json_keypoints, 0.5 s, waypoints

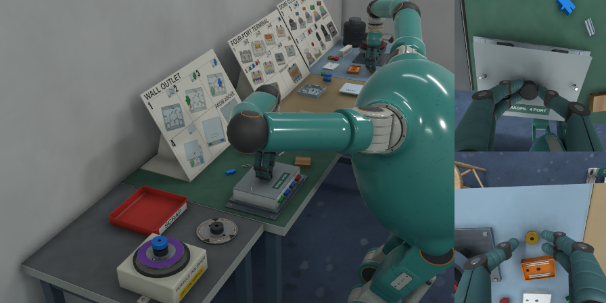R 272 -802 35, -2 0 -100, 4 100 0, 36, tips 0 -27 145, 12 26 147, -12 26 146. L 358 181 67, 1 1 -100, 1 -100 -1, 21, tips 0 19 145, 12 -18 146, -12 -19 146. Base. Camera -175 1494 955, 39 -78 -50, -91 -42 -5
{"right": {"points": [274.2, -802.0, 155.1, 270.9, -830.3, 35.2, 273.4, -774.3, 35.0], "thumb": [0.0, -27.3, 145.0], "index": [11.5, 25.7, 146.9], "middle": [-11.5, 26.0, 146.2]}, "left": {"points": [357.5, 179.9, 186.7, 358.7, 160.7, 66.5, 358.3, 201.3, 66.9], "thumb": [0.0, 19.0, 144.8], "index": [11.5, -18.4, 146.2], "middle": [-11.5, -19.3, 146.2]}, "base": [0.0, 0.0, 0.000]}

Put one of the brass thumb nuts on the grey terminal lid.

{"right": {"points": [274.9, -801.0, 135.2, 271.9, -830.0, 15.4, 273.9, -773.0, 15.1], "index": [11.5, 26.6, 146.8], "middle": [-11.5, 26.1, 146.2]}, "left": {"points": [356.6, 179.7, 186.5, 358.5, 167.9, 66.4, 358.5, 194.2, 66.7], "thumb": [0.0, 5.1, 139.5], "index": [11.5, -7.0, 142.7], "middle": [-11.5, -7.8, 142.6]}, "base": [0.0, -0.1, 0.000]}
